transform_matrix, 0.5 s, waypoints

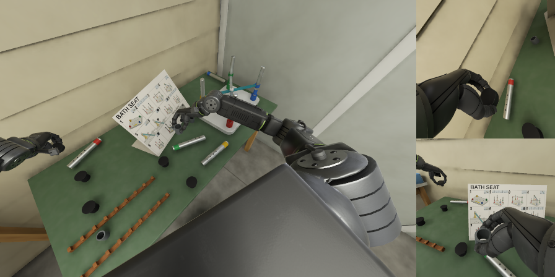R 514 -107 239, -18 59 -78, 95 30 0, 27, tips 13 17 105, 20 55 106, 5 57 106, -8 36 47, -18 35 43. L 650 346 242, 21 18 -96, -97 15 -18, 32, tips 12 -17 104, 21 -62 105, 6 -62 106, -9 -36 47, -18 -35 43. Base. Camera 117 -35 712, 49 -28 -82, -49 -87 0
right matrix: -0.236 0.954 -0.185 0.514 0.748 0.300 0.592 -0.107 0.620 0.002 -0.784 0.239; gripper: 0.027; thumb: 0.013 0.017 0.105; index: 0.020 0.055 0.106; middle: 0.005 0.057 0.106; ring: -0.008 0.036 0.047; little: -0.018 0.035 0.043
left matrix: -0.116 -0.971 0.207 0.650 -0.972 0.154 0.178 0.346 -0.204 -0.181 -0.962 0.242; gripper: 0.032; thumb: 0.012 -0.017 0.104; index: 0.021 -0.062 0.105; middle: 0.006 -0.062 0.106; ring: -0.009 -0.036 0.047; little: -0.018 -0.035 0.043
base: 0.000 0.000 0.000

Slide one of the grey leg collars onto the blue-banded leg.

right matrix: -0.229 0.957 -0.178 0.518 0.750 0.290 0.594 -0.110 0.620 0.003 -0.784 0.244; gripper: 0.012; thumb: 0.014 0.031 0.101; index: 0.019 0.049 0.104; middle: 0.005 0.049 0.103; ring: -0.008 0.036 0.046; little: -0.018 0.034 0.043
left matrix: -0.117 -0.971 0.209 0.651 -0.972 0.155 0.176 0.345 -0.203 -0.182 -0.962 0.242; gripper: 0.017; thumb: 0.016 -0.046 0.095; index: 0.018 -0.046 0.101; middle: 0.005 -0.047 0.101; ring: -0.009 -0.035 0.047; little: -0.018 -0.035 0.042
